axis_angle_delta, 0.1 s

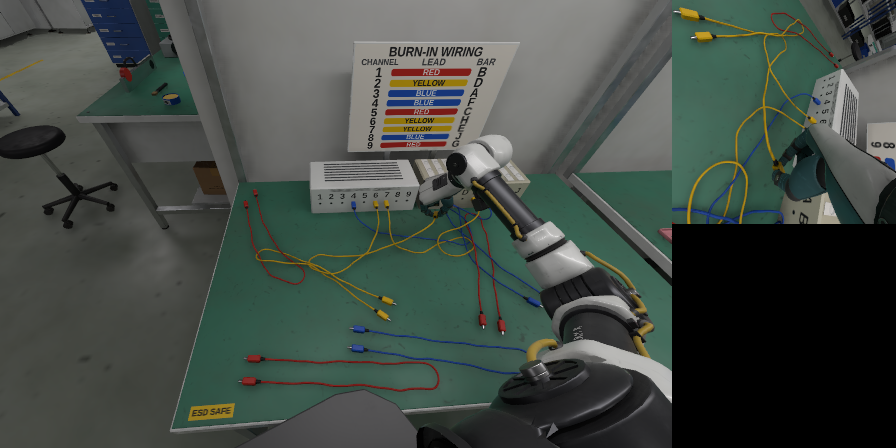R 456 -519 918, 5 -40 -91, 58 76 -31, 0, tips 17 37 123, 16 59 125, 7 45 63, -11 43 56, -22 42 51. Base. Head -25 44. Camera 89 -36 1435, 62 -30 -73, -42 -91 2

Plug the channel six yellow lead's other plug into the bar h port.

position: -0.1 -0.2 -0.1; rotation: 0.91 -0.41 -0.03 0.1; gripper: 0.0; thumb: 0.1 2.2 -1.0; index: 0.4 -2.2 -1.0; middle: 0.0 0.1 0.0; ring: 0.0 0.0 0.0; little: 0.0 0.0 0.0
base: -0.8 -2.1 -0.1
head: 0.1 0.0
